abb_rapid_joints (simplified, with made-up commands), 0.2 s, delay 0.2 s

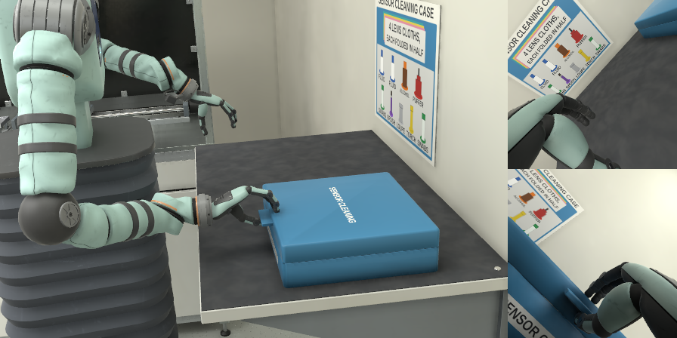R joints -10 30 -48 103 -72 -65 128, 351 -185 81, 79 -9 -61, 60 -7 80, 24, tips 13 23 104, 17 59 105, 3 60 105. L joints -9 68 -28 130 23 -55 74, 334 304 133, 18 -2 -98, -98 11 -18, 65, tips 12 -1 105, 18 -78 105, 3 -78 106. Torso joints 418. Base. Camera 119 -1289 591, 18 92 -34, 98 -21 -7
T_ROB_R: MoveAbsJ [-10.5,29.6,-48.5,102.8,-72.1,-65.0,127.7], v10, fine, tool0;
T_ROB_R: g_MoveTo 23.8;
T_ROB_R: Set_thumb [12.6,22.7,103.9];
T_ROB_R: Set_index [17.4,58.7,105.2];
T_ROB_R: Set_middle [3.3,59.6,105.2];
T_ROB_L: MoveAbsJ [-8.6,67.7,-28.2,130.5,23.2,-54.7,73.7], v10, fine, tool0;
T_ROB_L: g_MoveTo 64.6;
T_ROB_L: Set_thumb [12.3,-0.8,104.6];
T_ROB_L: Set_index [18.0,-78.3,105.5];
T_ROB_L: Set_middle [2.9,-77.7,105.6];
Set_torso [418.2];
Set_base [0.0,0.0,0.0];

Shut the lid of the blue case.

T_ROB_R: MoveAbsJ [-13.1,31.2,-49.8,106.2,-70.8,-66.4,126.6], v80, fine, tool0;
T_ROB_R: g_MoveTo 37.8;
T_ROB_R: Set_thumb [13.1,11.9,103.7];
T_ROB_R: Set_index [17.4,69.0,104.6];
T_ROB_R: Set_middle [3.3,67.4,104.3];
T_ROB_L: MoveAbsJ [-8.7,67.7,-28.2,130.5,23.1,-54.7,73.7], v10, fine, tool0;
T_ROB_L: g_MoveTo 80.4;
T_ROB_L: Set_thumb [12.3,9.6,103.5];
T_ROB_L: Set_index [18.0,-89.6,104.5];
T_ROB_L: Set_middle [3.9,-89.7,105.6];
Set_base [0.0,0.1,0.0];
